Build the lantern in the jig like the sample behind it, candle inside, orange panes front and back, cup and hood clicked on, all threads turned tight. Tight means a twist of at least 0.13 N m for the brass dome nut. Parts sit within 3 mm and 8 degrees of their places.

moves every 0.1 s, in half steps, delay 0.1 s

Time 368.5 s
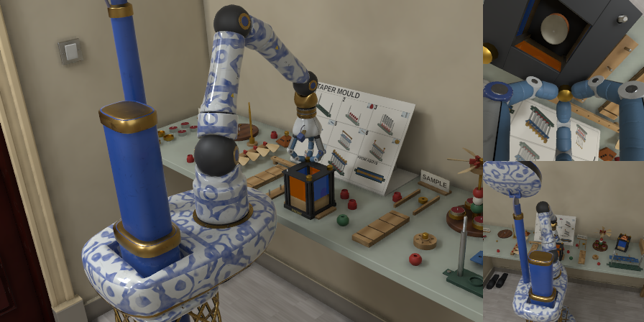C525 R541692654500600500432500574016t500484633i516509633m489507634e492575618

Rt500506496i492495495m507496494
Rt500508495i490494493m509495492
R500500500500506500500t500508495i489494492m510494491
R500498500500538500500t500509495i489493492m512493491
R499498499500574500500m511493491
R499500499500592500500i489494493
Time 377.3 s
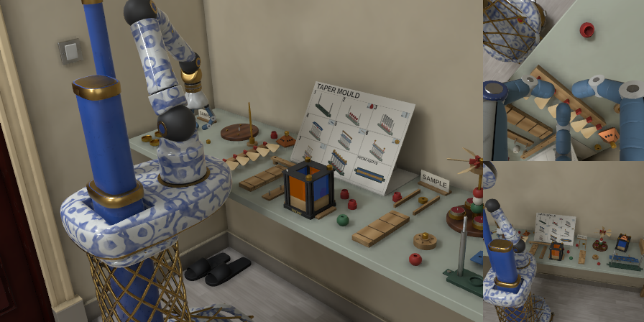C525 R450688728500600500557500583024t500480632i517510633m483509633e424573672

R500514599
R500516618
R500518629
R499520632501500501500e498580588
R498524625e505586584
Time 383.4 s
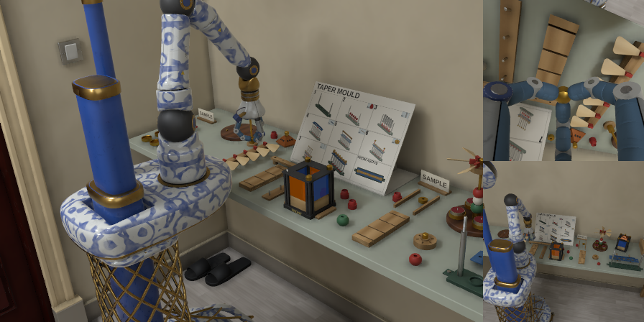C525 R501687683499600502444498583013t500485632i513507632m488506632e455564653

R568492378497458497500e517498477
R568492378497458497500
R563492385496460498500
R559492394496462498500i491494494
R550494412499468499500
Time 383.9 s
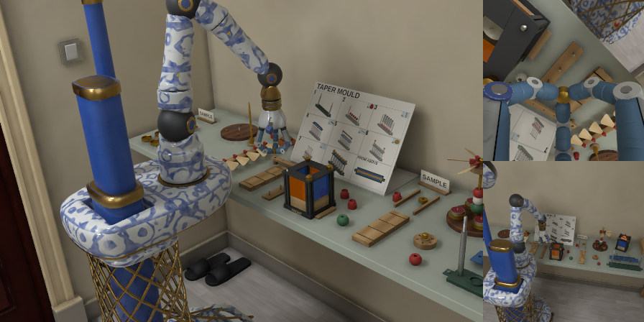C525 R517685652499600502418498557013t500485632i513507632m488506632e461564648

R540496430499476499500
R525504456496486498500
R514512477497492500500
R508510491
R503504495499500499500
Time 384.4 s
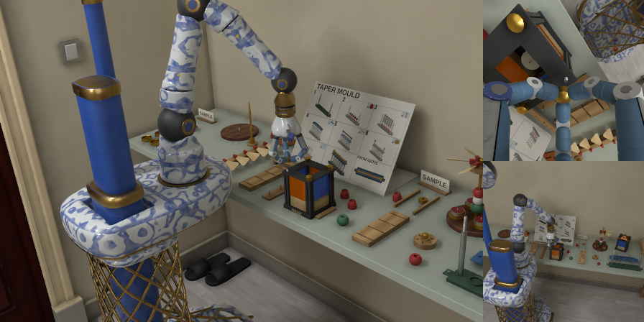C525 R524685639499600501410498543013t500485632i513507632m488506632e468566649

hold
hold
R496504504500508500500
R488510505500514500500
R490518504500512500500
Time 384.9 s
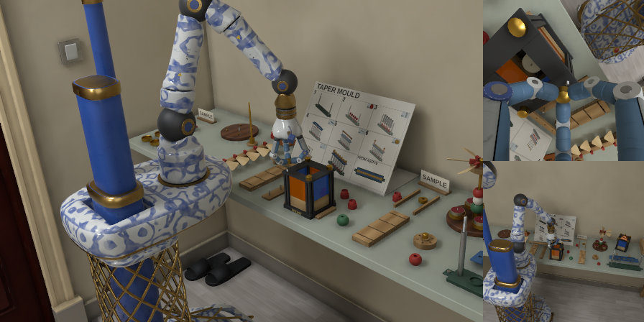C525 R523686639499600501411499546013t500485632i513507632m488506632e467566650

R496520501
R500514500499502501500
hold
hold
hold
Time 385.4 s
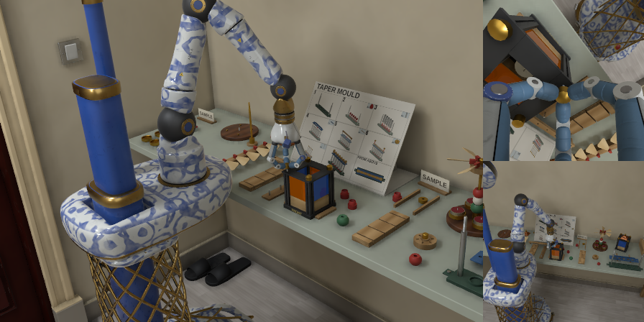C525 R522690639499600500413499550013t500485632i513507632m488506632e470567651

R500504500
R500508500
R500510500e509502495
R500508500
R500504500
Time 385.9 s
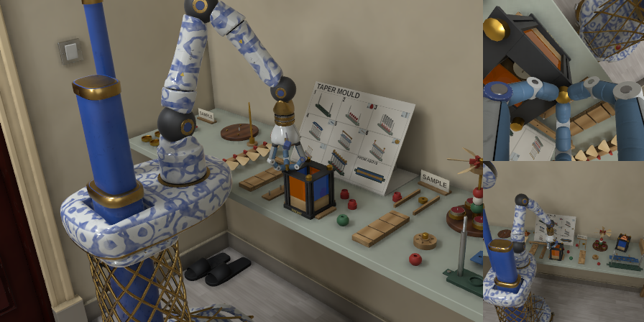C525 R522692639499600500413499550013t500485632i513507632m488506632e471567651

hold
hold
R500500500501548499500
R500500500501598499500
R500500500500618500500
